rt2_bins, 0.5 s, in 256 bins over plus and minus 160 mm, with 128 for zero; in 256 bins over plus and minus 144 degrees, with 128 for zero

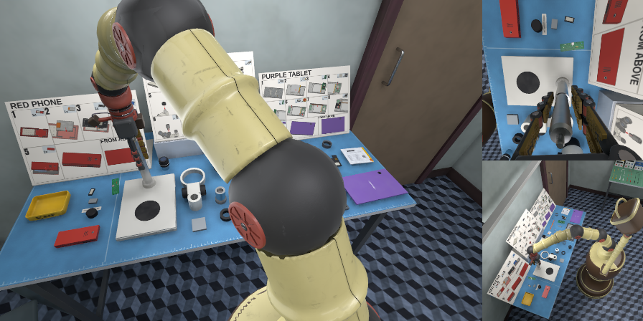R 605 398 137, -1 0 -100, 98 18 -1, 40. Base. Camera -13 137 695, 72 -9 -69, -11 -99 1

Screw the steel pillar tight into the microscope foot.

0 128 128 128 128 128 172 178 128 128 128
